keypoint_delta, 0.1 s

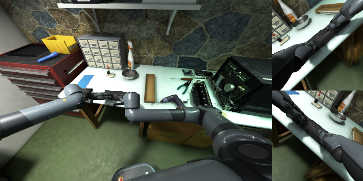R -72 530 344, -16 98 -10, -5 9 99, 27, tips 58 103 74, 33 143 97, 6 150 105, -22 144 97. L -237 532 373, 10 98 -15, -40 -10 -91, 28, tips 58 -103 74, 33 -143 97, 6 -152 104, -22 -144 97. Base. Head -11 46. Camera 1357, 0 72 70, 100 0 0

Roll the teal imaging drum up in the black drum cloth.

R498512483497508530499495540t500500500i500500500m500503495r500500500 L496513482517507536512493528t500500500i500500500m500498497r500501501 B500500500
